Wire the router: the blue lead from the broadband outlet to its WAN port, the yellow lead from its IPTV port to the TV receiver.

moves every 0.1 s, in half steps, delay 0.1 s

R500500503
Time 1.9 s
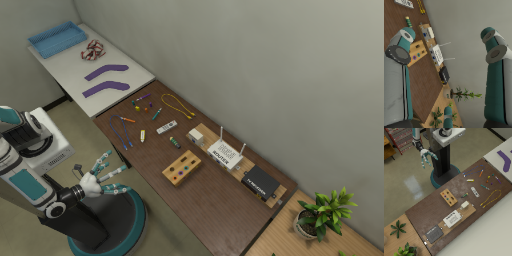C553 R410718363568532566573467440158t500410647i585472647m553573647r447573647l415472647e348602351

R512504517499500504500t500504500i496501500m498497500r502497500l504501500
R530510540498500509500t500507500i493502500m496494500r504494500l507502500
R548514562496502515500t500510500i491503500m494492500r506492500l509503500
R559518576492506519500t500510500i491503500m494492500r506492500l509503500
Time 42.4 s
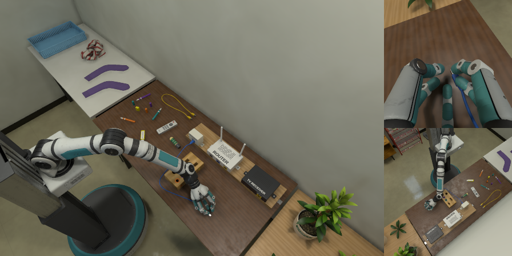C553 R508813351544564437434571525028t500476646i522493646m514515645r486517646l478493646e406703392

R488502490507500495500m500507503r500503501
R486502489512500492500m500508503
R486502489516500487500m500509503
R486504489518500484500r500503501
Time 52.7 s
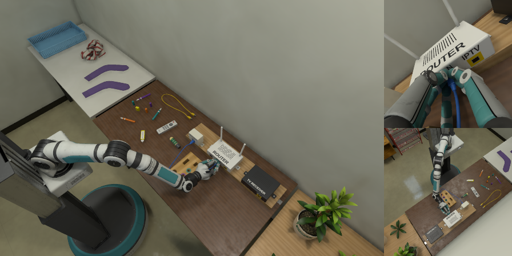C553 R522805417572526565478597485014t500491648i511498649m513511648r487513648l490499651e408714384

R496496499t500489499i509497497m498507498r503505497l489495496
R495496496t500489499i511497499m500511497r501509497l487495498
R494498495m500511498r501509498l491497500
R492498494m499510499r501508499
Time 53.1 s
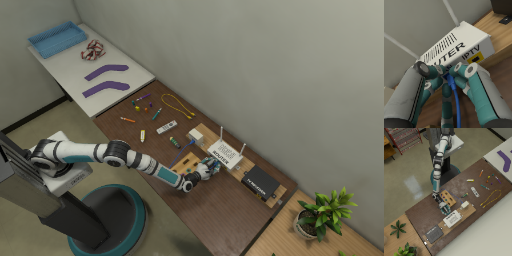C553 R522805417572526565479597485026t500479647i518494646m514515646r487516646l482494646e408714384

R491496495r501506499
R493494497m500501500
R492490494497498503500m501497501r499499501
R488488490496498505500m501496501r498497501
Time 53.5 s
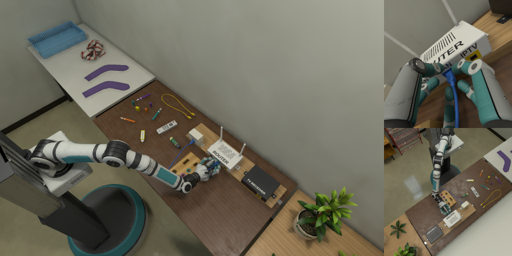C553 R521805416572526565478597485037t500475646i523493646m513524645r487524645l477493647e407713383

R481482485491500508500m501497501r498496501
R475480480486500514500
R469474472483500517500
R459476464482500519500
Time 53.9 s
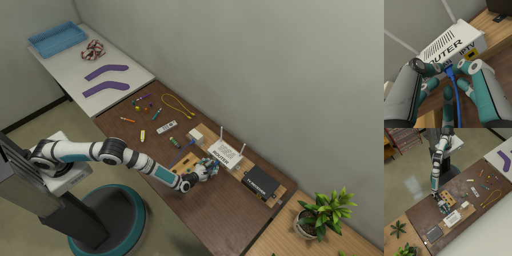C553 R517802413569535563472594479035t500475646i523493646m515521647r485521646l477493647e406705382

R469480472486500514500
R484488487
R496498499
hold
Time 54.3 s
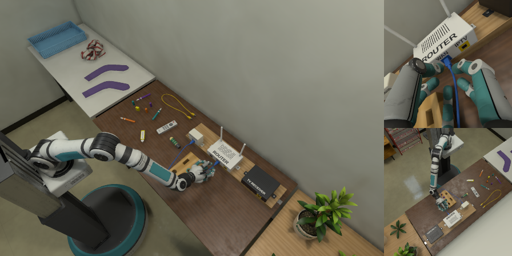C553 R511799407566547559463588471035t500475646i523493646m515521647r485520646l477493647e402695380

R497496500l501500500
R496472499502506504500i499500500m499499500
R495442496504512508500t500504498i495501498m496495497r503496498l506502497
R486414504507520513500t500501500i499500500m499499500r501499500l501500500
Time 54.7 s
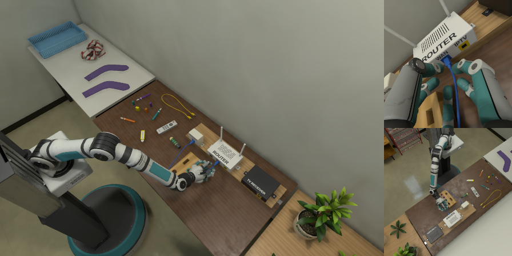C553 R511798407566547558462588472034t500475646i523493646m515520647r485520646l477493647e402693381

R475406515509526520500t500501500i498501499m499498499r501498499l503501499
R462416534510526523500t500504498i494502497m496494497r504495497l507502497
R453440552511524524500t500500501i502499501m501501501r500500501l498499501
R448464561511524527500t500501500i499500500m499499500r501499500l501500500
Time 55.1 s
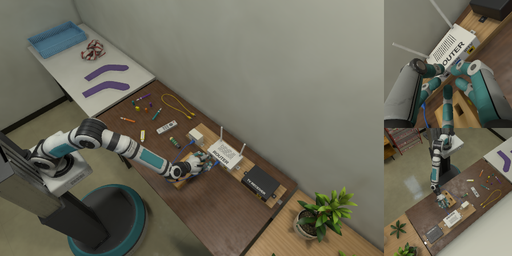C553 R507780410568553550447583485027t500478645i519494645m512517645r487517645l482494645e392674386

R448476564511524527500t500497501i505499502m503504502r498503502l494498502
R449486566510524526500i503499501l497499501
R449492569507526526500t500499501l497499501
R448498571497526523500
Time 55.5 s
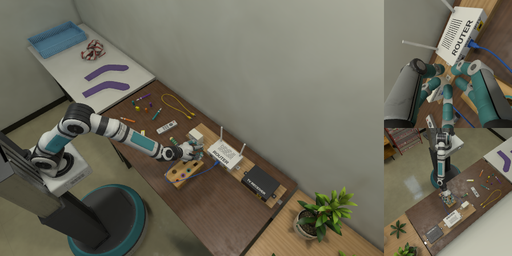C553 R496775423566562543430572503030t500477646i521493646m513518646r487518646l479493646e383663395

R448500574485524519500i500500501
R452502569473516511500
R461502558465510505500
R462506554463510504500
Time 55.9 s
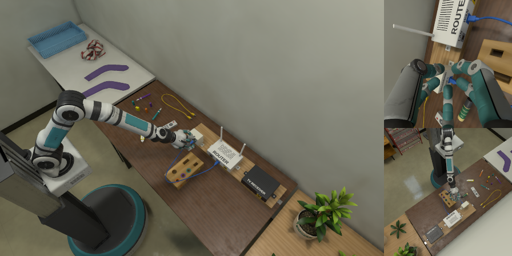C553 R486776438562574525422562509031t500477647i522493647m514519646r486519646l478493646e376658406

R458508558466512504500
R452512569476520501500
R448512576487530500500
R447514575497536497500
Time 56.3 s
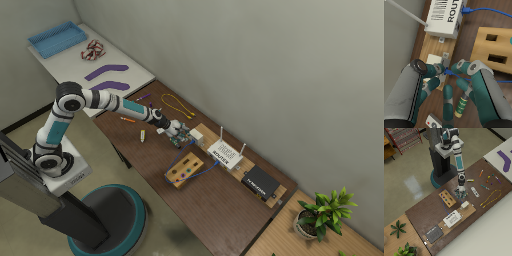C553 R477778451562579501421562503031t500477647i522493647m514519646r486519646l478493646e372658418

R448514571504538495500
R450516571509536492500
R449518572510536490500
R449522572510536488500
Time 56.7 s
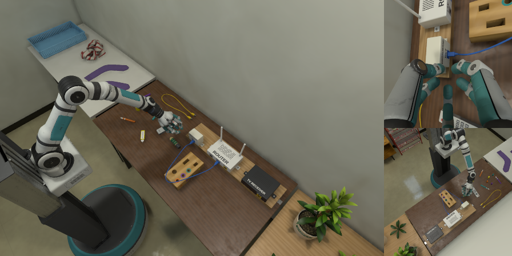C553 R466781466563577485427564524031t500477647i522493647m514519646r486519646l478493646e369662431

R447526575510534488500
R445532577510532485500
R443540580511530483500
R441550579511528480500
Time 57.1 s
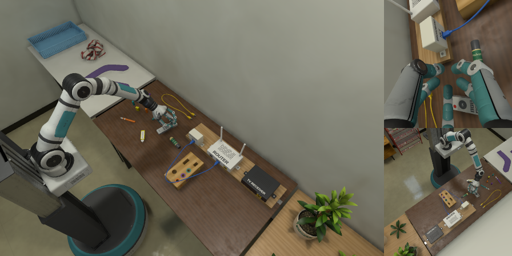C553 R455786483565572474443568546031t500477647i522493647m514519646r486519646l478493646e366670445

R444556576509526482500
R451554563509520486500
R462544549507512488500
R477528528
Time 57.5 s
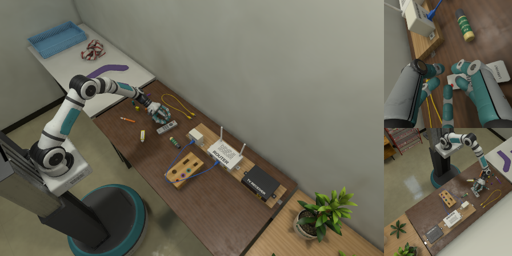C553 R443798499568565466462571560031t500477647i522493647m514519646r486519646l478493646e362684459

R490510510503502497500
hold
hold
hold
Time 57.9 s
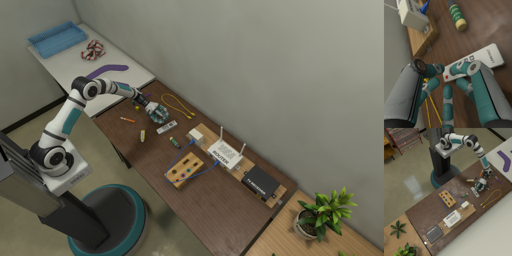C553 R440802503569563465467571562031t500477647i522493647m514519646r486519646l478493646e361689463

hold
hold
R504498495
hold
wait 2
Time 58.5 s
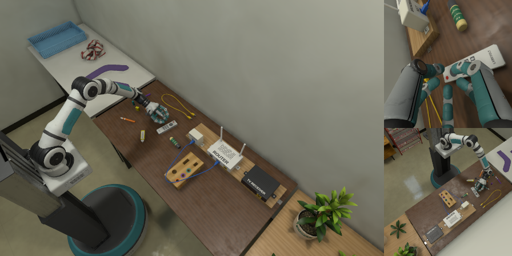C553 R440802503569563465466571562031t500477647i522493647m514519646r486519646l478493646e361689463

B501500500
B507500500
B518500500
B529500500
B537499500
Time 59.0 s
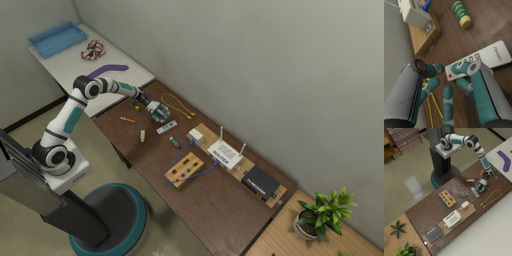C553 R444801506569563465466571562031t500477647i522493647m514519646r486519646l478493646e363689465

B542499500
B543500500
B540500500
B535500500
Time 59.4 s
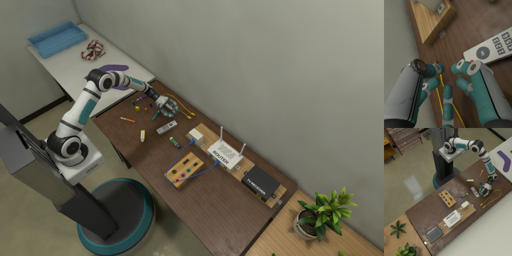C553 R457802518569564465466571562031t500477647i522493647m514519646r486519646l478493646e376689477

B527500500
B516500500
hold
hold
